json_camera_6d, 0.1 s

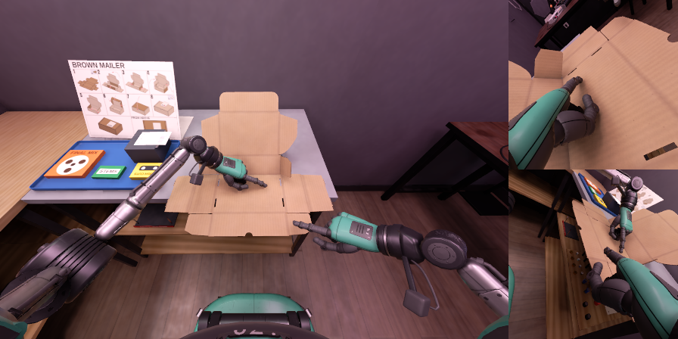R 193 199 454, -15 58 80, -83 -52 22, 0, tips 38 83 86, 27 145 96, 6 36 72, -9 33 67, -19 33 63. L -61 66 609, 1 65 76, -100 4 -2, 0, tips 35 -81 85, 28 -145 95, 3 -36 75, -9 -33 67, -20 -34 62. Base. Head 0 41. Camera 1284, 0 -66 -75
{"right": {"position": [0.193, 0.199, 0.454], "rotation": [-0.544, 0.627, -0.558, -0.825, -0.519, 0.222], "gripper": 0.000, "thumb": [0.038, 0.083, 0.086], "index": [0.027, 0.145, 0.096], "middle": [0.006, 0.036, 0.072], "ring": [-0.009, 0.033, 0.067], "little": [-0.019, 0.033, 0.063]}, "left": {"position": [-0.061, 0.066, 0.609], "rotation": [0.048, 0.760, -0.649, -0.999, 0.044, -0.022], "gripper": 0.000, "thumb": [0.035, -0.081, 0.085], "index": [0.028, -0.145, 0.095], "middle": [0.003, -0.036, 0.075], "ring": [-0.009, -0.033, 0.067], "little": [-0.020, -0.034, 0.062]}, "base": [0.000, 0.000, 0.000], "head": [-0.001, 0.718]}

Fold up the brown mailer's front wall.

{"right": {"position": [0.159, 0.241, 0.458], "rotation": [-0.568, 0.611, -0.551, -0.790, -0.593, 0.156], "gripper": 0.000, "thumb": [0.038, 0.083, 0.086], "index": [0.027, 0.146, 0.094], "middle": [0.006, 0.035, 0.073], "ring": [-0.010, 0.033, 0.068], "little": [-0.018, 0.034, 0.063]}, "left": {"position": [-0.063, 0.073, 0.615], "rotation": [0.044, 0.757, -0.652, -0.999, 0.019, -0.044], "gripper": 0.002, "thumb": [0.035, -0.074, 0.088], "index": [0.026, -0.142, 0.100], "middle": [0.007, -0.039, 0.073], "ring": [-0.009, -0.033, 0.067], "little": [-0.020, -0.034, 0.062]}, "base": [0.000, 0.000, 0.000], "head": [-0.001, 0.718]}
